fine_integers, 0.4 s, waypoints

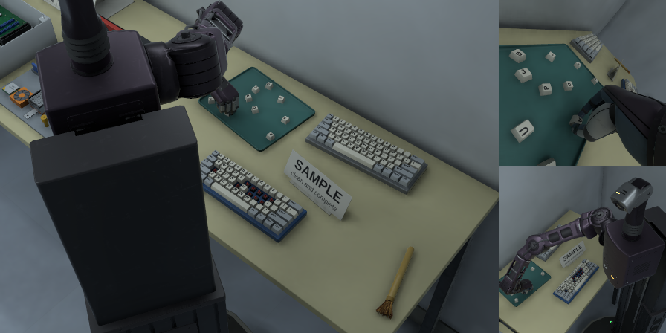R 434 -314 19, 0 1 -100, -83 -55 -1, 4, tips 13 26 104, 13 49 105, 5 37 60, -8 34 54, -18 33 49. Base. Camera -781 -10 1260, 62 -18 -76, -31 -95 -2
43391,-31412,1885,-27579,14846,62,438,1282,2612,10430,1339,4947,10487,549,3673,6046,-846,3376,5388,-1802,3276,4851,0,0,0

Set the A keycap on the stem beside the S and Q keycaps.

43086,-31236,3770,-27242,15441,69,0,1368,3401,10249,1435,4351,10280,552,3678,5596,-842,3375,5043,-1759,3278,4578,-5,-2,0
